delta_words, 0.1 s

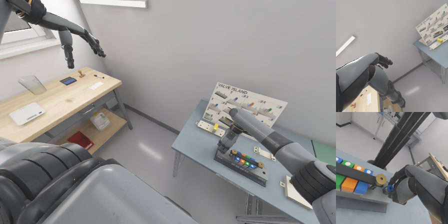R 337 648 295, 1 100 1, -76 1 -65, 5, tips 14 36 122, 25 65 124, 6 51 121, -14 42 56. L -295 168 420, 0 100 0, -51 0 -86, 96, tips 17 13 122, 29 -106 123, 6 -107 125, -18 -107 121. Base. Camera 720, 0 74 68, 100 0 0

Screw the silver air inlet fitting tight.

R right 1 up 1 near 3 tipaway 0 open 1t500499500i500501500m500501500r500499500 L up 1 near 2 tipaway 0 B500500500
